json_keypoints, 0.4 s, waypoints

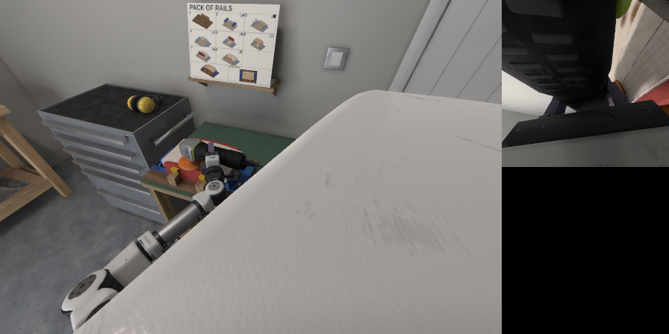R 734 -466 179, 77 -64 -1, 1 2 -100, 61. Base. Head -52 42. Camera 222 -66 666, 46 -58 -67, -79 -62 0
{"arm": {"points": [642.0, -388.6, 180.1, 733.7, -466.3, 219.9, 734.3, -464.9, 138.8]}, "base": [0.0, 0.0, 0.000], "head": [-0.907, 0.733]}

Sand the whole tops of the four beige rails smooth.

{"arm": {"points": [621.2, -395.8, 180.2, 713.1, -473.6, 214.2, 713.8, -471.5, 143.4]}}
